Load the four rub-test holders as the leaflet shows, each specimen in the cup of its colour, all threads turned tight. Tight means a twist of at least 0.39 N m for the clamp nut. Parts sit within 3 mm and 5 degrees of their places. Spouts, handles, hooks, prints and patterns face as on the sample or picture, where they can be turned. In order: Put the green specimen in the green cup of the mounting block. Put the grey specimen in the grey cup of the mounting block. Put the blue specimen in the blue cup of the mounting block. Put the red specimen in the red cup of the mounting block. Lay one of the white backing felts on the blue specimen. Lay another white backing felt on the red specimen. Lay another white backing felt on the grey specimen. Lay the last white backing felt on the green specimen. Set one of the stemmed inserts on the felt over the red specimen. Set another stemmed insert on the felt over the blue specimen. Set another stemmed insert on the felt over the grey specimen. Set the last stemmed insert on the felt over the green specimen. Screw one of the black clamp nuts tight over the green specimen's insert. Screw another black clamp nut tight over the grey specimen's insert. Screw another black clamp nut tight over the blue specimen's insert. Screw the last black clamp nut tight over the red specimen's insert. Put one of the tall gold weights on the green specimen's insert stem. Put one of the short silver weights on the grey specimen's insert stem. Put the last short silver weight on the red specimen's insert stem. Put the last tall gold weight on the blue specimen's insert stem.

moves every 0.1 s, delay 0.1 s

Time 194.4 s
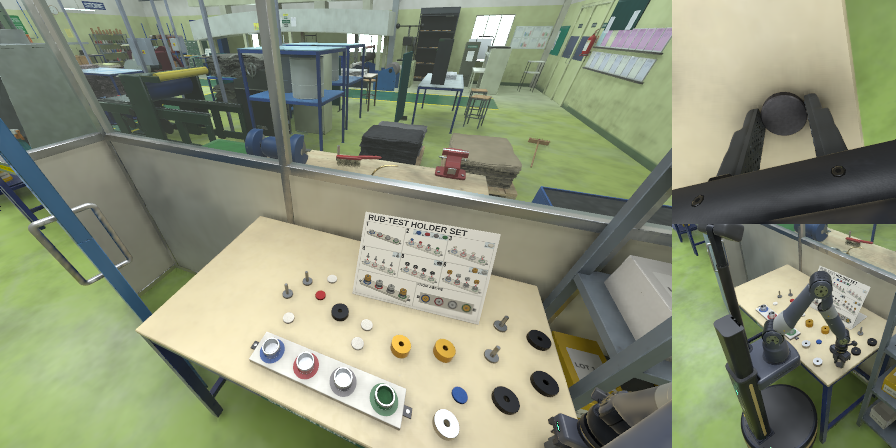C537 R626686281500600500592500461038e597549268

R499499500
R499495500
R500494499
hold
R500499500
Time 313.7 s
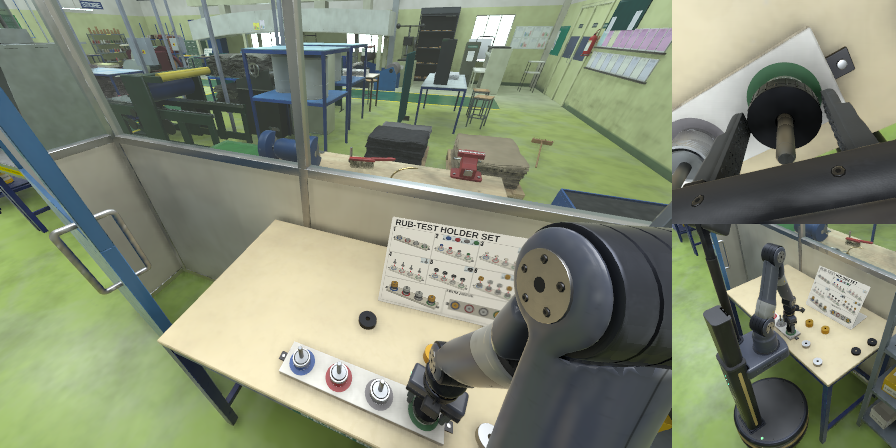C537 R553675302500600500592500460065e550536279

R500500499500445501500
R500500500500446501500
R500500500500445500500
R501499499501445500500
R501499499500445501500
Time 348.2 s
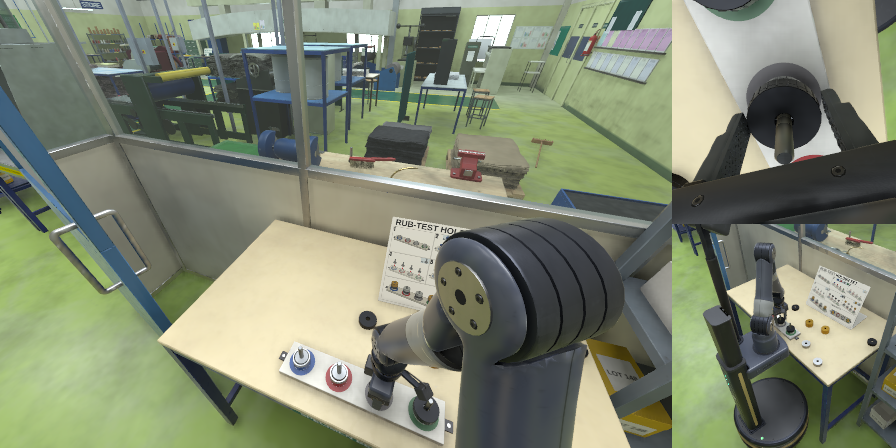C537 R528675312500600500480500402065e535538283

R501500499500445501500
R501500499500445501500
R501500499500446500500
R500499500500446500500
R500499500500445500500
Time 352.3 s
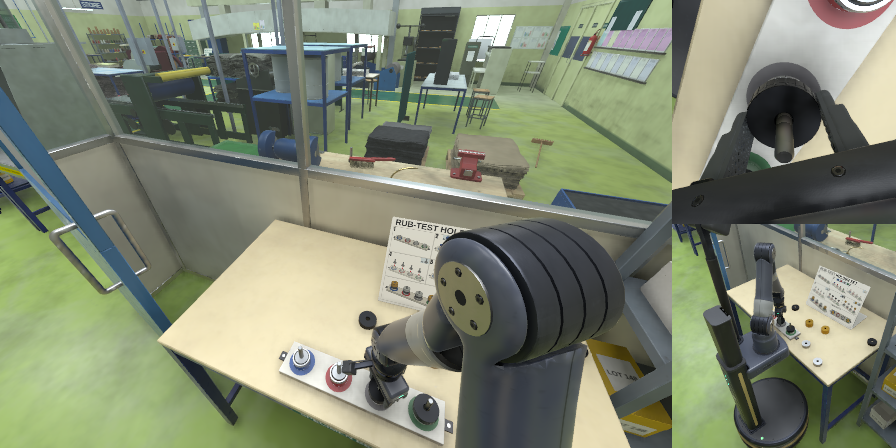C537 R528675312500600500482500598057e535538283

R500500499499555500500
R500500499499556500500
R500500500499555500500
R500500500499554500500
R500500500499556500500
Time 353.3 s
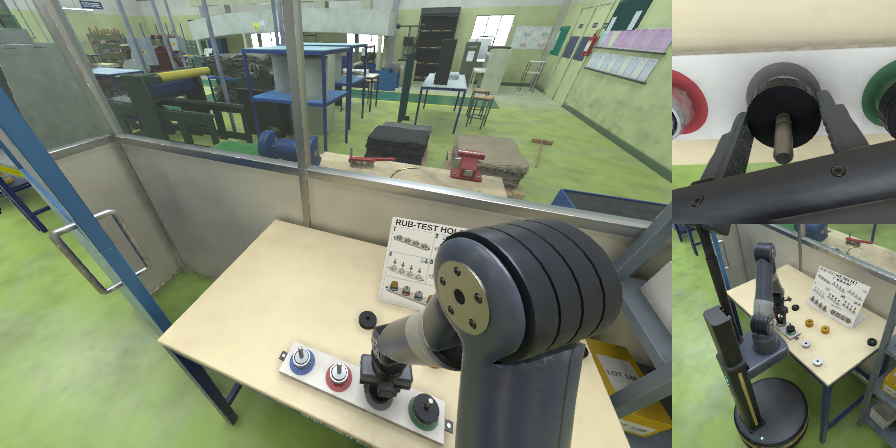C537 R528675312500600500595500468057e535538283

R500500500500555499500
R501500500500554499500
R501500500500555499500
R501500500499555499500
R501499500499555500500
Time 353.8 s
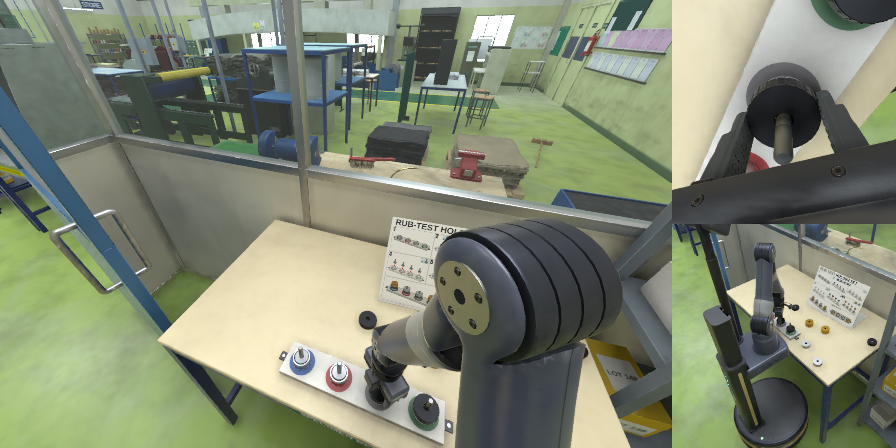C537 R528676312500600501520501402057e535538283

R501499499499555500500
R501499499499555500500
R501499499499555500500
R501499499499553500500
R500499499499545500500
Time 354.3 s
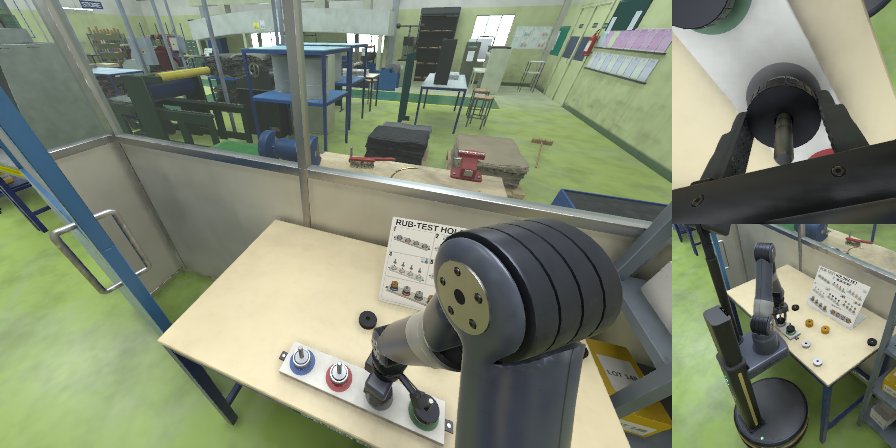C537 R528676312500600501426500432057e535538283

R500499499499535500510
R500499499499519500508
hold
R501500500500501500500
R501500500500498500500
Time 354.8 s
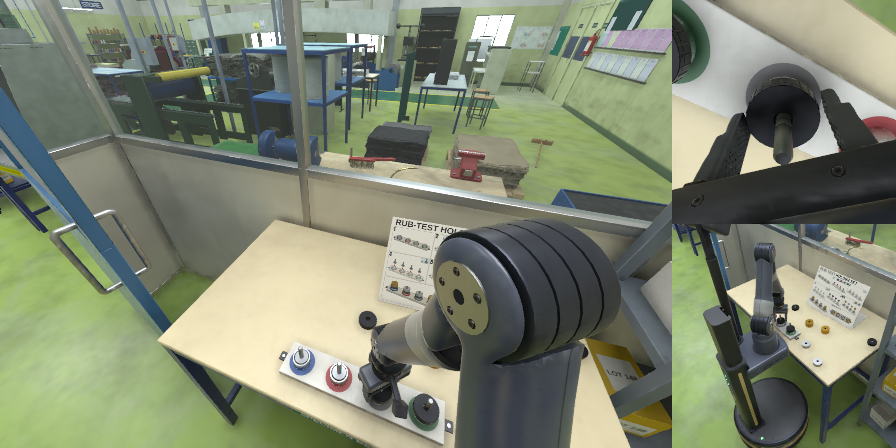C537 R528676312500600500408500460065e535538283

R501500500500485500500
R501500499500470501500
R500499499500458501500
R500499499500451500500
R501500500500449500500
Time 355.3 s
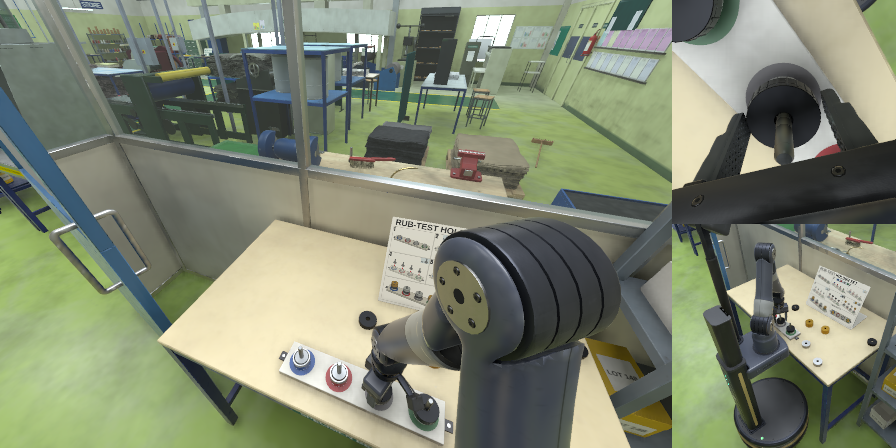C537 R528675312500600500447500415065e535538283

R501500500500449501500
R501499499500448501500
R501499499500449500500
R500500499500448500500
R500500500500448501500
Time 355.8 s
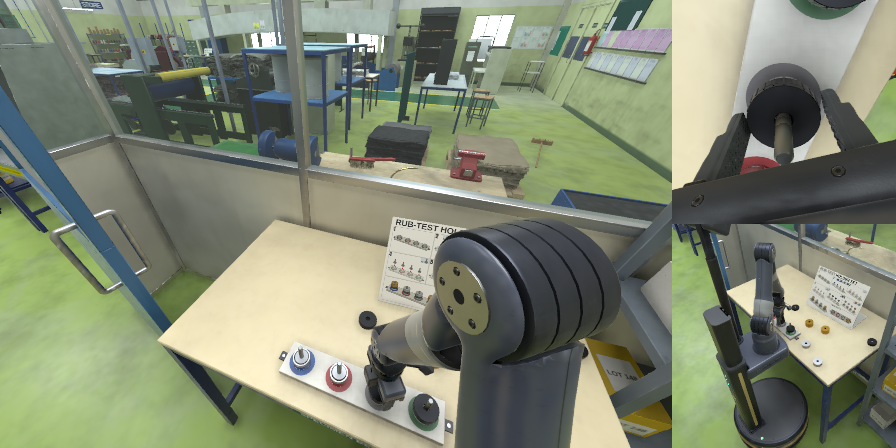C537 R528676312500600500540500408065e535538283

R501500500500448501500
R501499500500449501500
R501499499500449500500
R501500499500450500500
R500500499500457500500
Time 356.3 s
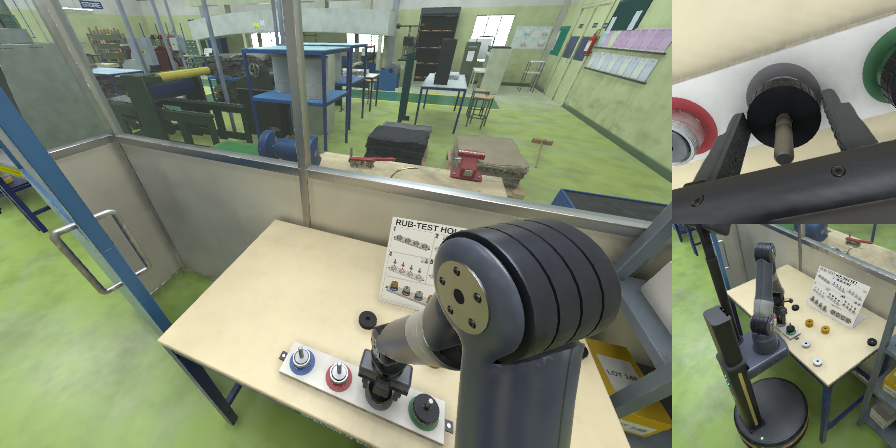C537 R528676312500600500598500481065e535538283

R500500500500468501500
R501499500500482501500
hold
hold
R500500499500500500482
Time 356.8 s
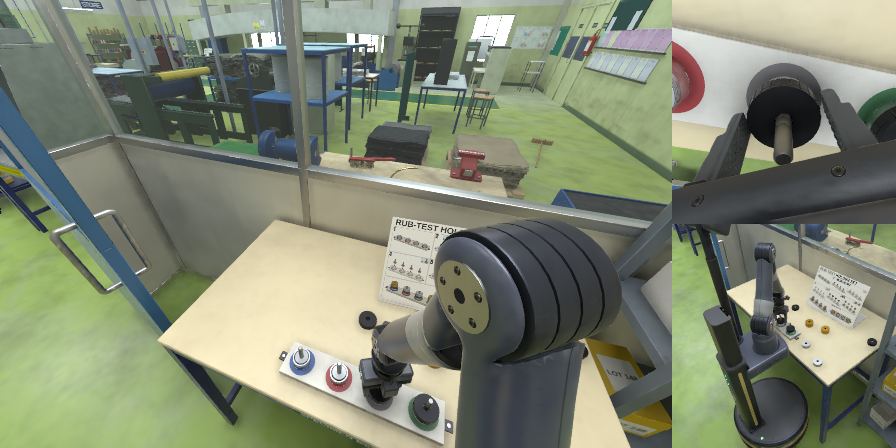C537 R528675312500600500599500511065e535538283

hold
hold
hold
R500499499500503500500
R500500499500515500500
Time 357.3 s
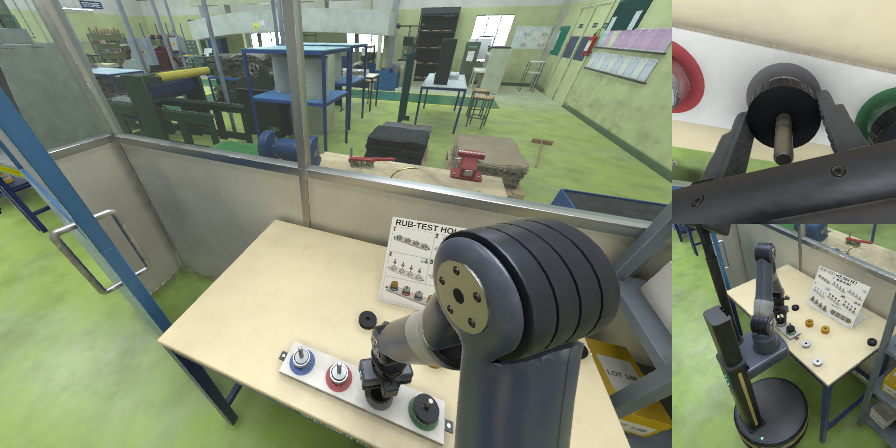C537 R528676312500600500600500507056e535538283

R500500499500528500500
R500500499500539499500
R500500499500546499500
R500500499500548499500
R500500499500548499500
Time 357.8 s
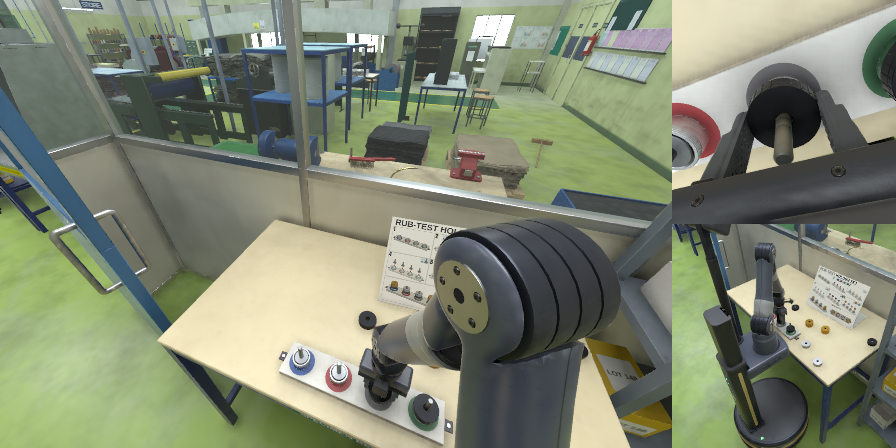C537 R528676312499600500581501442056e535538283

R500500499500548499500
R500500499500549499500
R500500499499549499500
R500500499499547499500
R500500499499546499500
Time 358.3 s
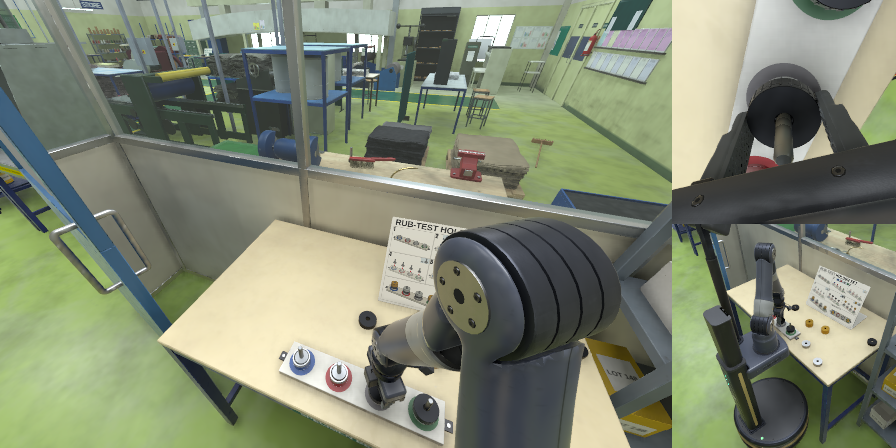C537 R528676312500600501505501400056e535538283

R500500499499542500500
R500500499499532500500
R500500499499523500500
R501500499500514500500
hold
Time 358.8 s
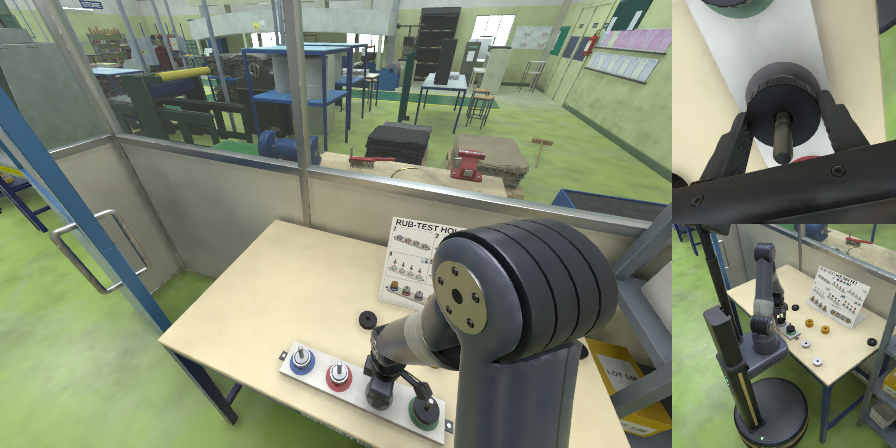C537 R528676312500600500458500409057e535538283

R501500499
hold
R501500499500502500513
hold
hold
hold
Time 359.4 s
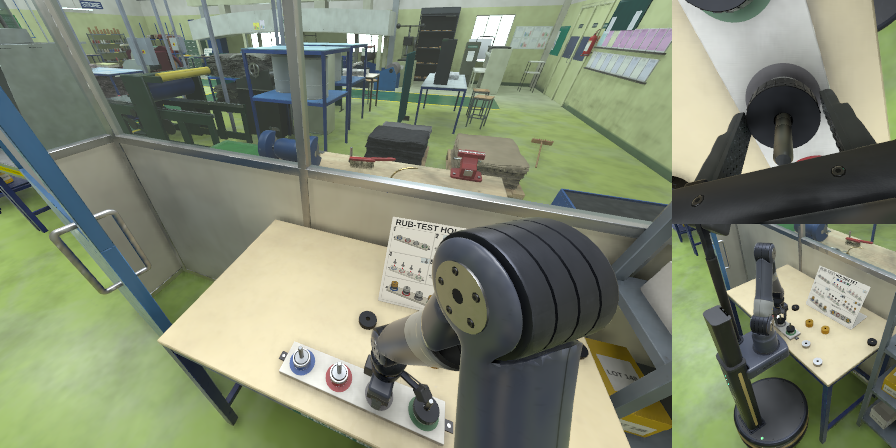C537 R528676312500600500457500410070e535538283

R501497500
R501488500
R504479501
R517475503
R532475506
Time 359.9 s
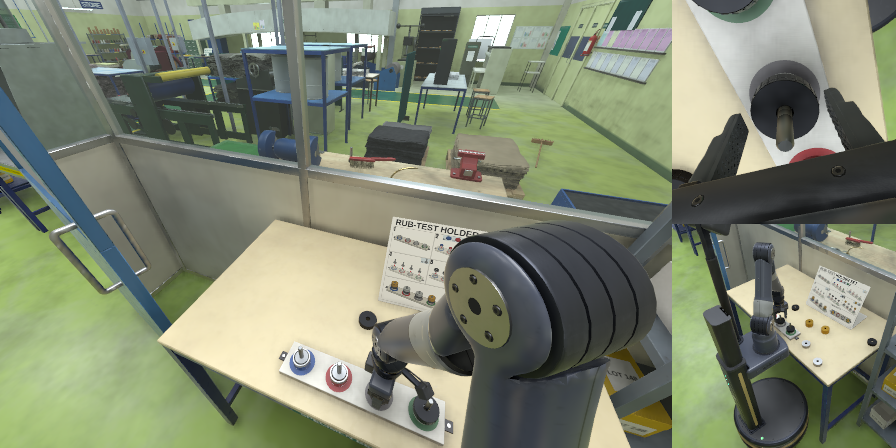C537 R529670312500600500456500410070e539534275

R546484509
R555495511
R560502512
R560505511500500500500
R559506511
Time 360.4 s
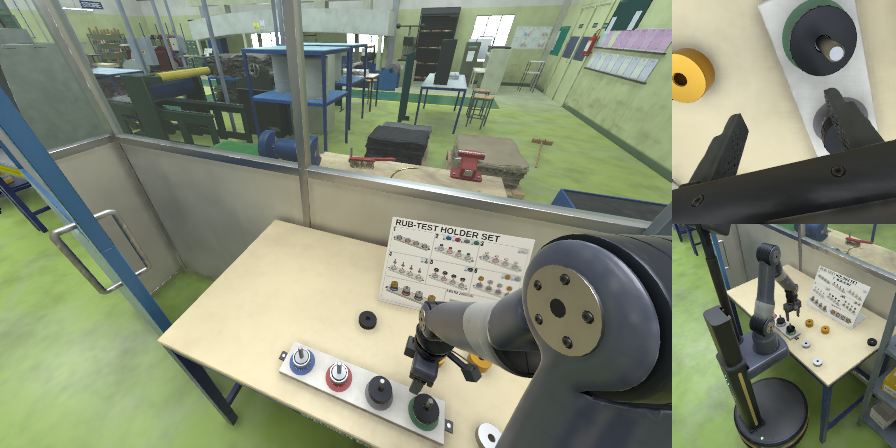C537 R557665317500600500456500410070e552534275

R561507512
R560507512500496499500
R559507511500492499500
R559507511500484499500
R560507512500476499500
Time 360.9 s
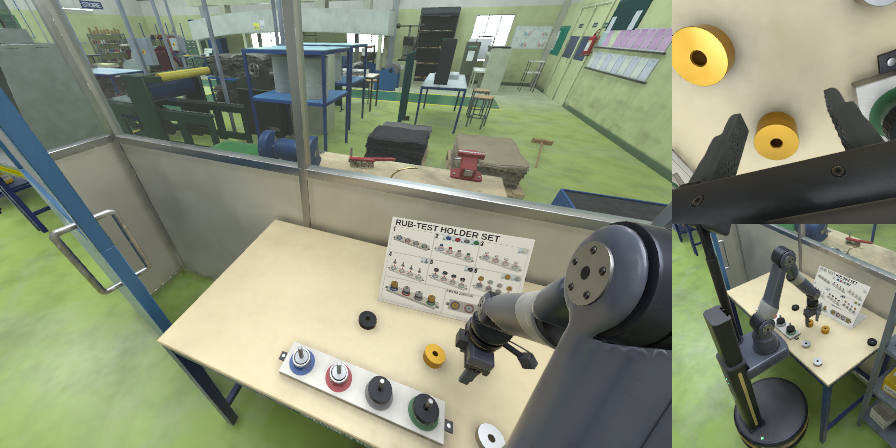C537 R589668323499600500464500407070e569541282

R560506512500472500500
R560506512500472500500
R559507512501472499500
R558507512501472499500
R559506511500473499500
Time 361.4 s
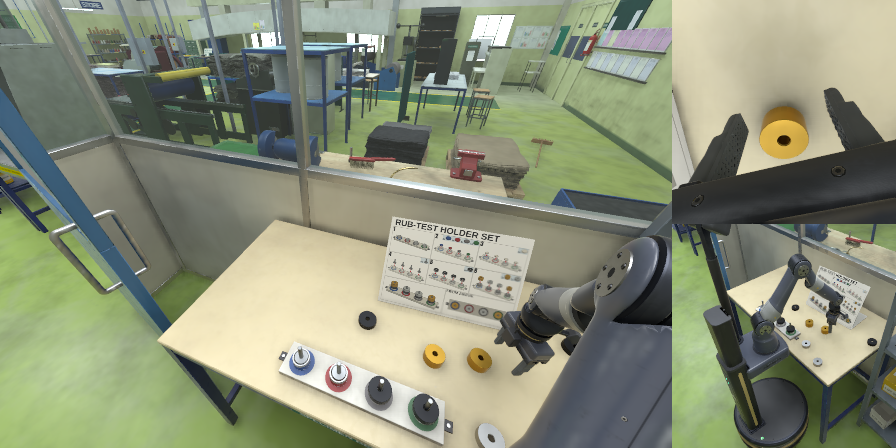C537 R622671329499600500515500401070e587552287

R559506511500473499500
R558506512501472500500
R557506512501472500500
R558506511500473499500
R556506511500473499500
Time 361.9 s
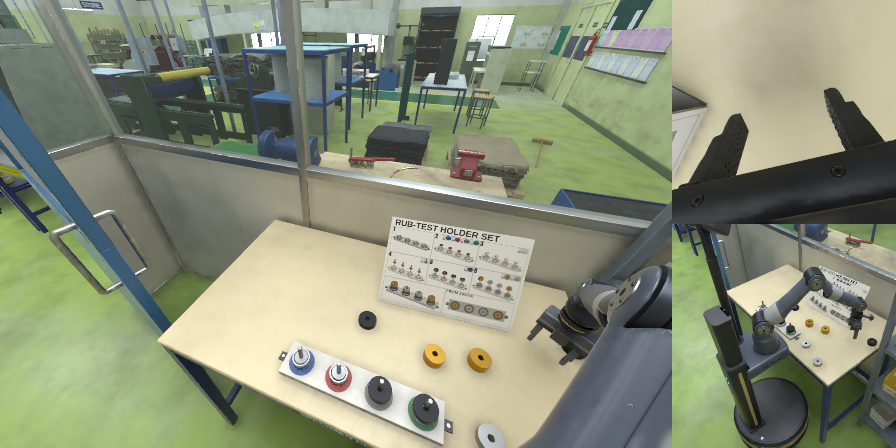C537 R658675335499600499566500425070e604570291

R549505510501472500500
R540503508501473500500
R527501506501479499500
R518501503501484499500
R508500501500492499500
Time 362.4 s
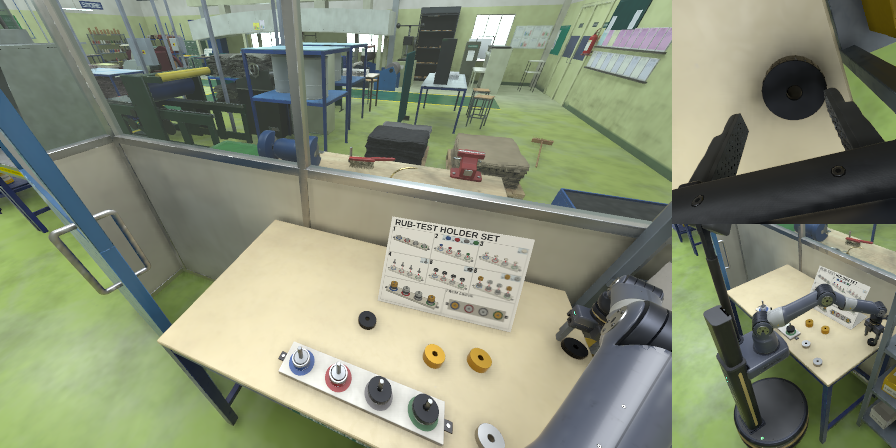C537 R677677339499600500592501460070e614588293

R501499500500498499500
hold
R499499500
R500500500
R500504500
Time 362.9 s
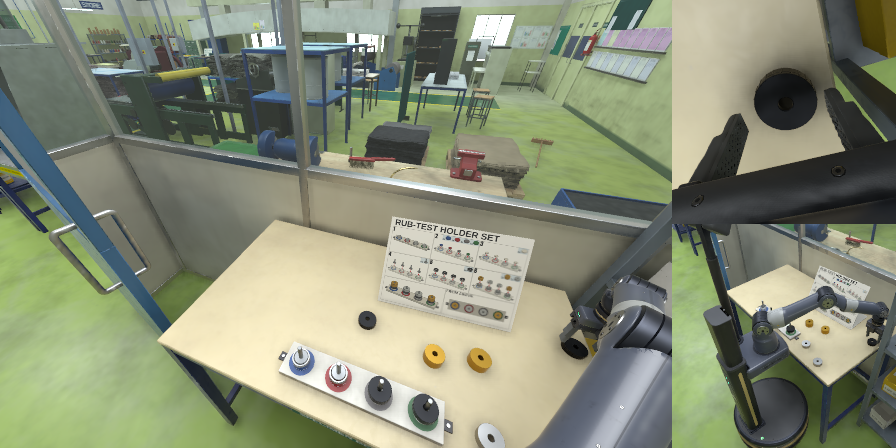C537 R678677339500600500592500462070e614589293

R500509499
R500513499
R500514499
R499510499
R499505500
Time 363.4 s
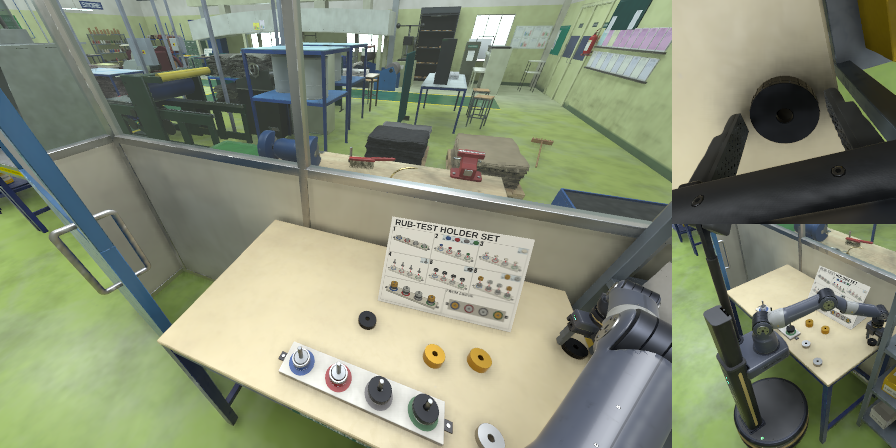C537 R678684339500600500592500462070e615592293

hold
hold
R500499499500500500477
hold
hold
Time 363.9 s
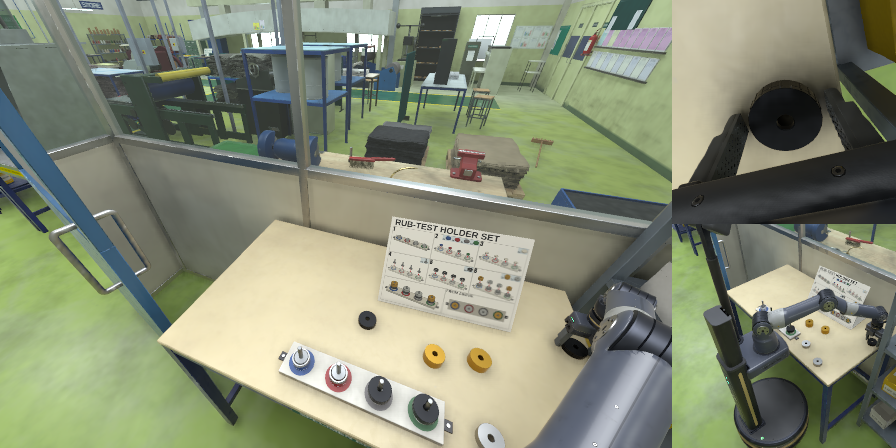C537 R678684339500600500592500462062e615593294

hold
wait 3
R499499499
R498498499
hold
hold
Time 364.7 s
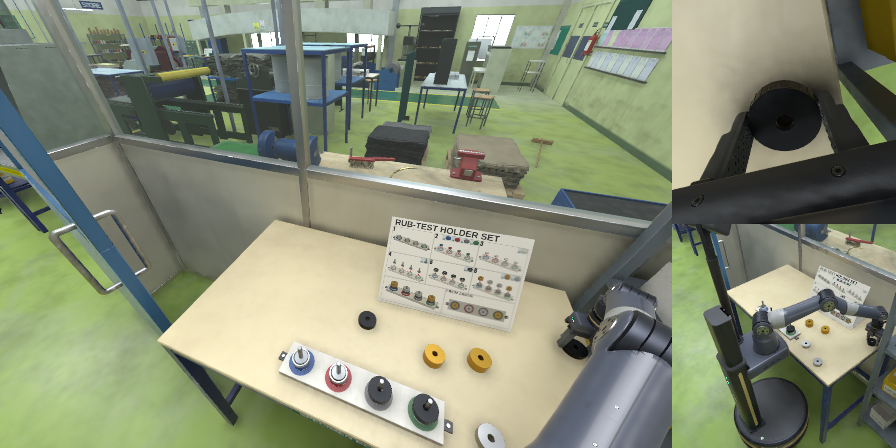C537 R678684339500600500592500462057e615592294

R499499499
hold
R498497499500499500500
R493491499500493500500
R485485499500486500500
R470483498500478500500
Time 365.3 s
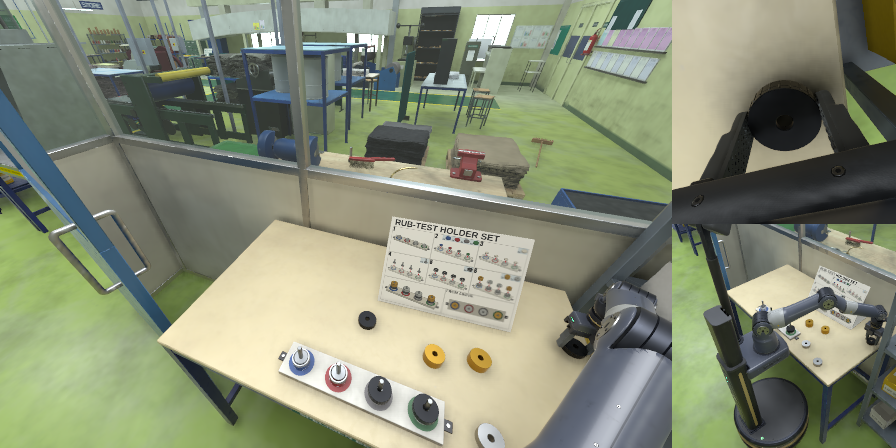C537 R675681339500600500596500472057e613587293

R456486497500471500500
R445488496501468500500
R441490496500468501500
R438490495500468501500
R437491495500468500500
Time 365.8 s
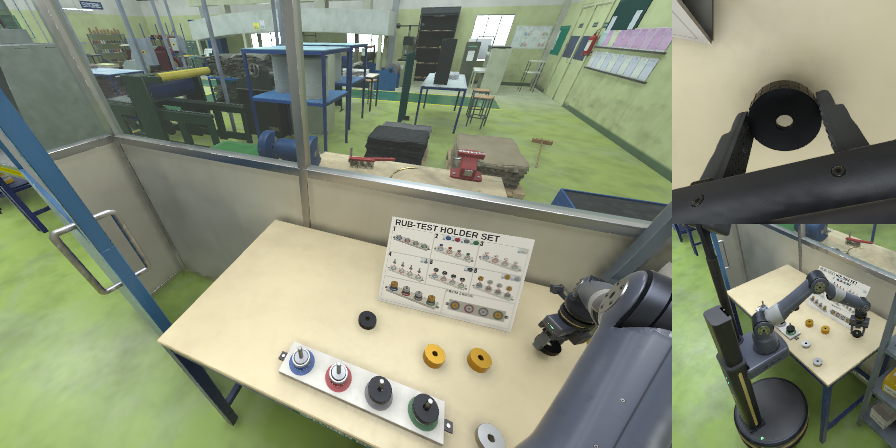C537 R646675338500600500596500530057e598565292

R437492495500468500500
R437492496500468501500
R438492496500468501500
R438491495500468501500
R439492495500468500500
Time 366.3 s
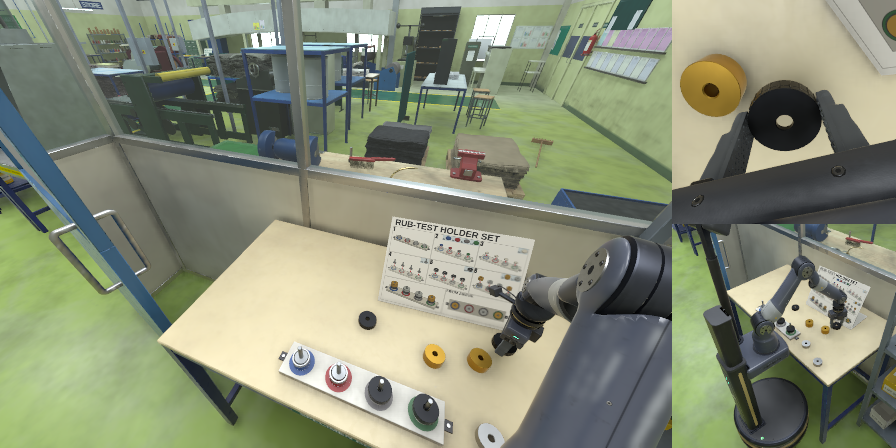C537 R612671337500600500561500580057e579550291

R440492496500469500500
R438492496500468501500
R439492496500469501500
R440492496500469501500
R439492496500468501500
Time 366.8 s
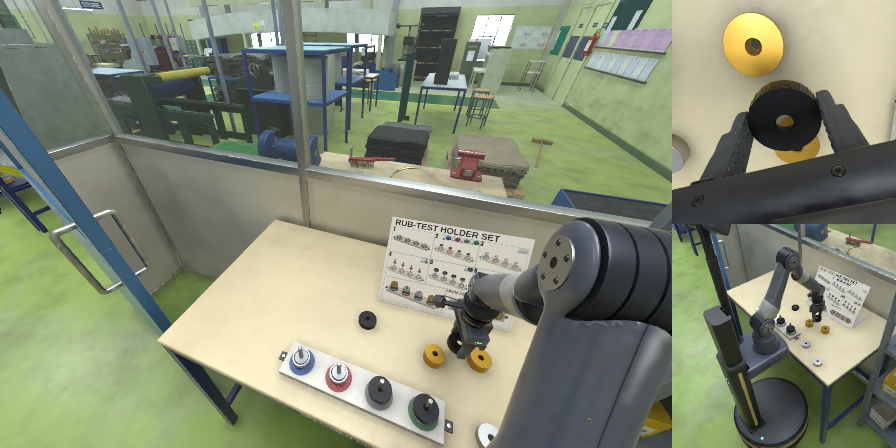C537 R575667335500600500498500600057e561541287

R439492496500468501500
R439492496500469501500
R439492496500469501500
R439492497500468501500
R439492497500468501500
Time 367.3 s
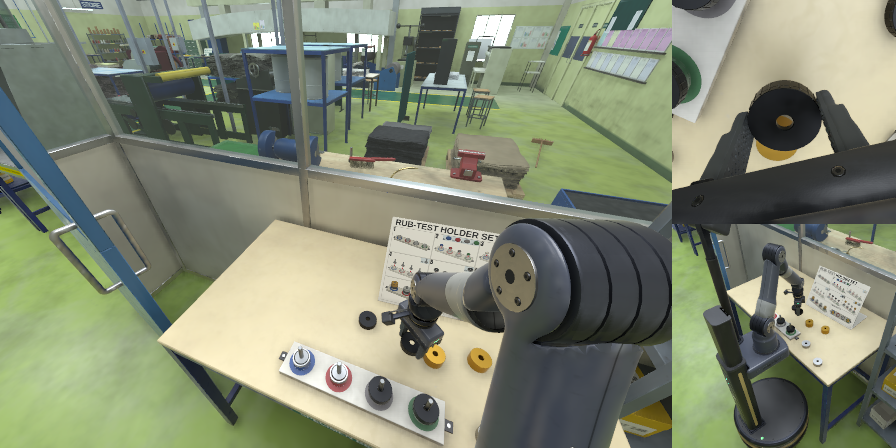C537 R541663334500600500441500581057e545538283

R439492497500468501500
R438492497500468501500
R439492497500469501500
R439492497500469501500
R438492497500468501500
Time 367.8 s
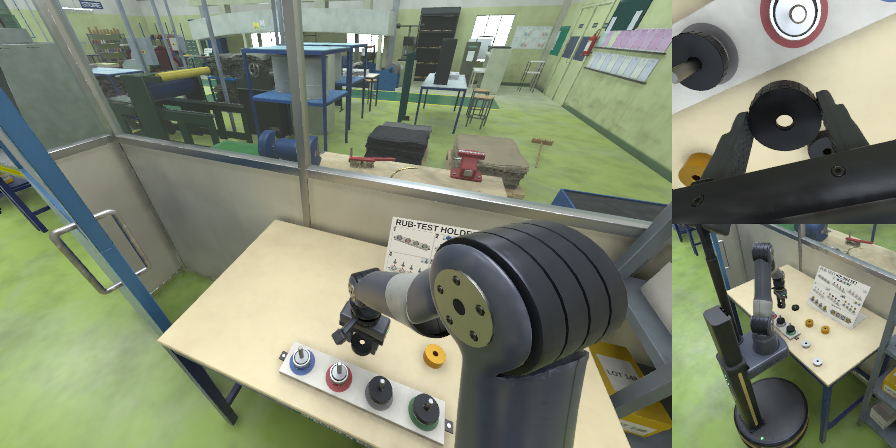C537 R510659333500600500407500537057e530538280

R439493497500469501500
R439493497500468501500
R448495498500468501500
R460498498500470501500
R473503499500475501500
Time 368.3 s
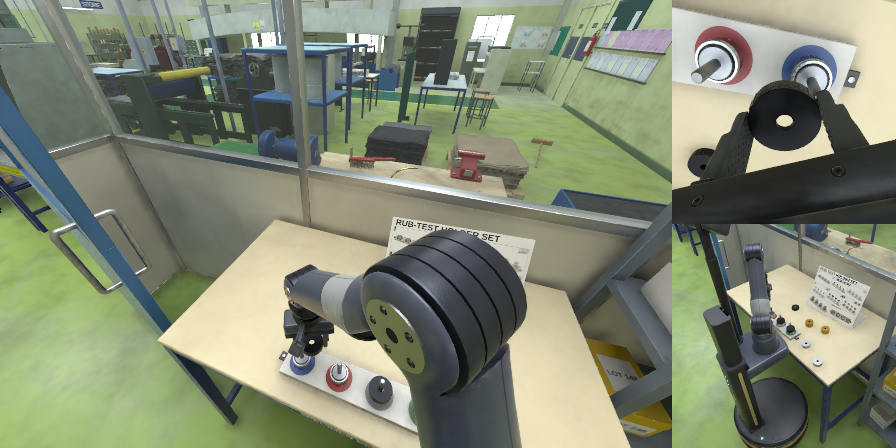C537 R481656332500600500402500478057e518541281

R485505500500482500500
R495504500500491500500
R499500500
hold
hold
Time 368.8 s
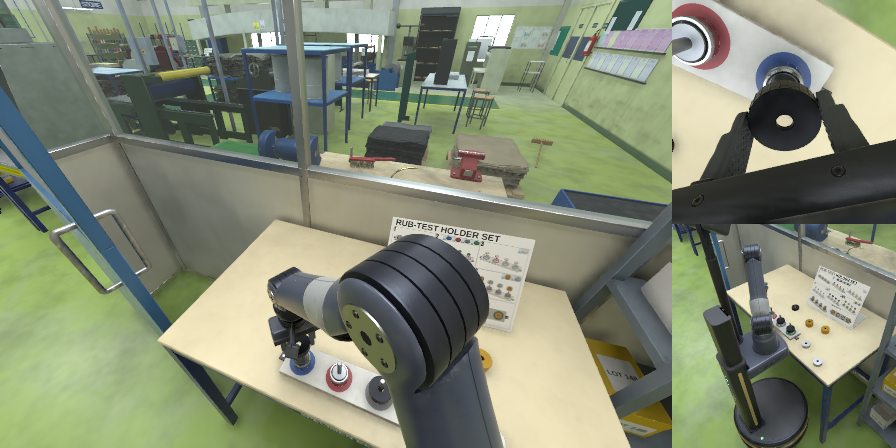C537 R477658332500600500407500462057e515543282

hold
hold
R502500500
hold
R502500500
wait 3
R500501500
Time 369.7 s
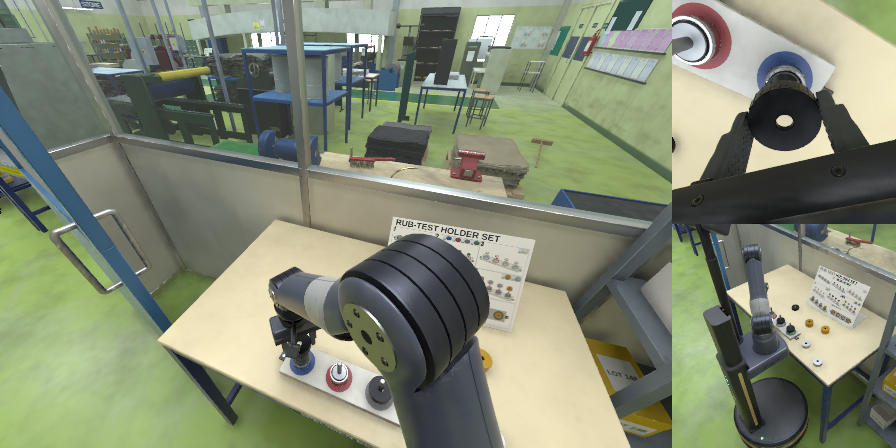C537 R477658332500600500407500462057e515543282

R499504500
R500507500
R501508500
R501511500
R501513499
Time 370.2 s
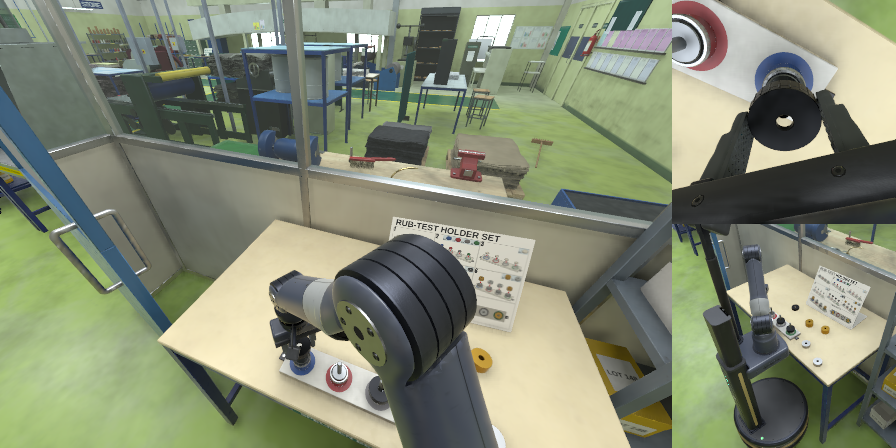C537 R477663332500600500407500462057e513545284

R501515499
R500514499
R501515499
R501514500
R501510500
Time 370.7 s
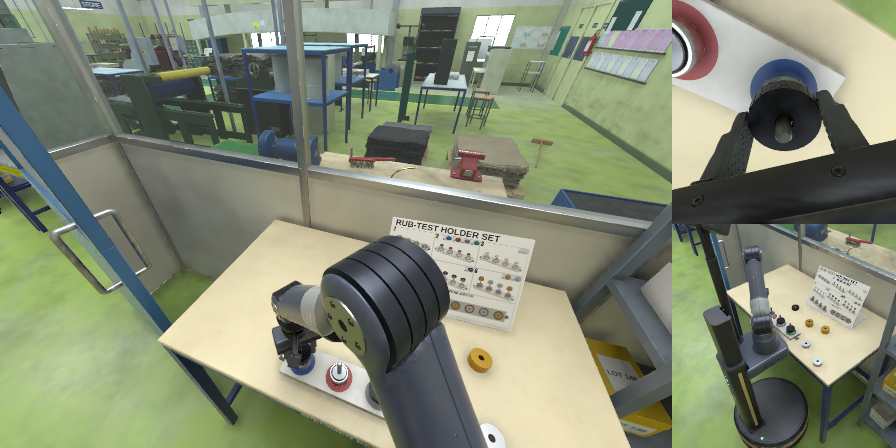C537 R477672332500600500407500462057e510549288

R501505499
R501503499
R501502499
R500501499
R500501499
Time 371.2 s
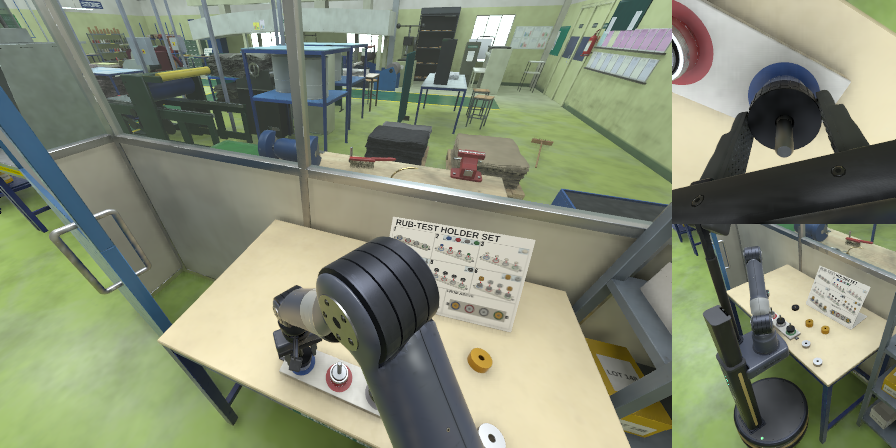C537 R477673332500600500407500462057e509550289

R501501500
R501501499
hold
hold
R500500499500516500500
R500500499500533500500
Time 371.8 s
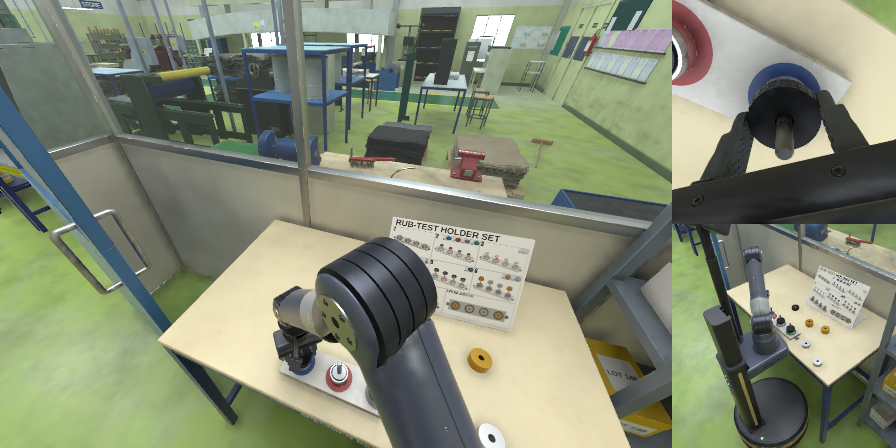C537 R477674332500600500404500472057e509550289

R500500499500544500500
R501500499500550500500
R501500499500554500500
R501500499500555500500
R501500499500554500500
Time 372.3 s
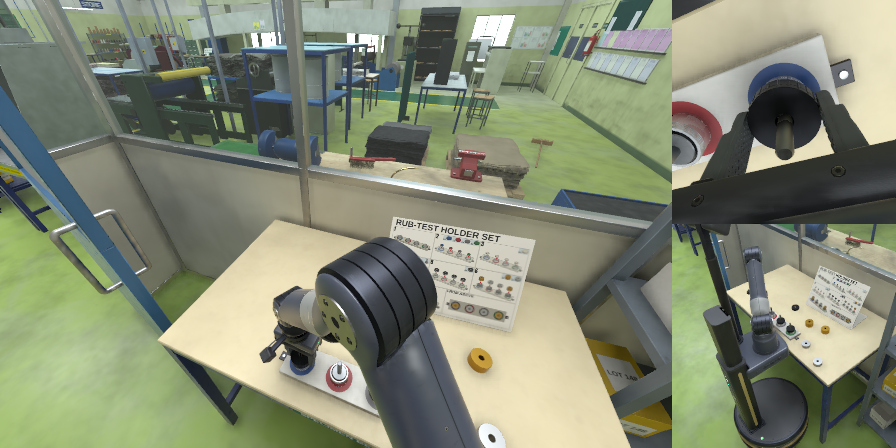C537 R477674332500600500420500560057e509550289

R501500499500554500500
R502500499500554499500
R502500499500554499500
R502500498500554500500
R502500498499554500500
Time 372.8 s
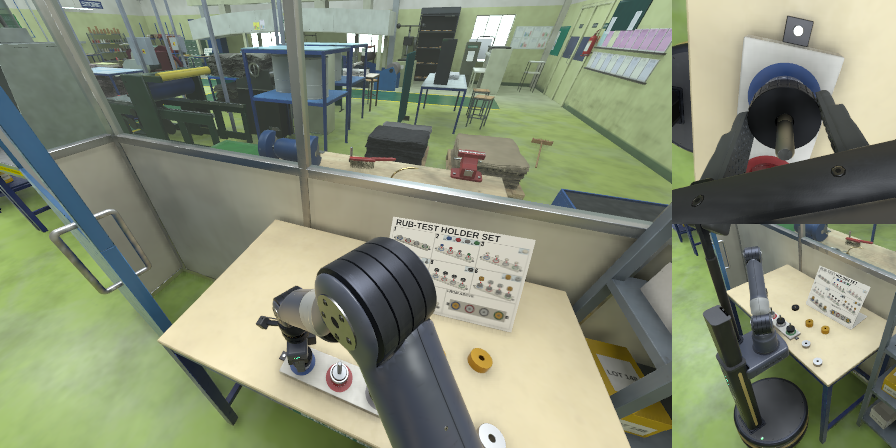C538 R477674333500600500509500600057e509550289

R502500498499554500500
R502500498499554499500
R502500497499555499500
R502500497499553500500
R502500497500554500500
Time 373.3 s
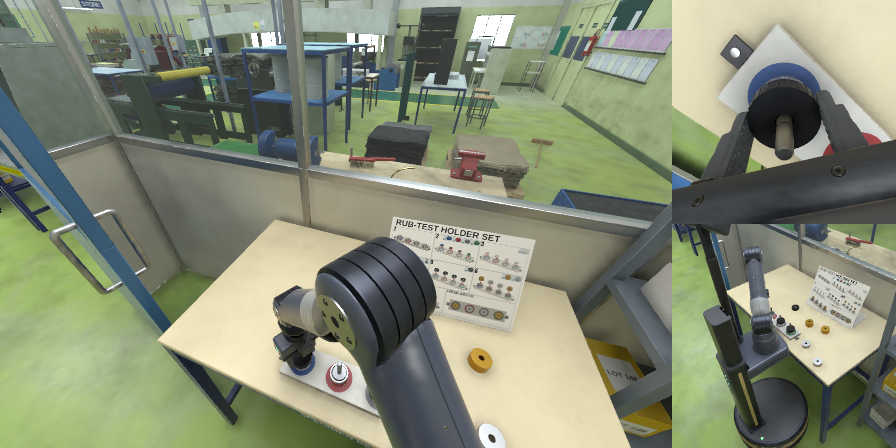C538 R477674333500600500590500544057e509550289

R501500498500555499500
R501500498499555499500
R501500498499553499500
R501500498500554499500
R501500498500554499500
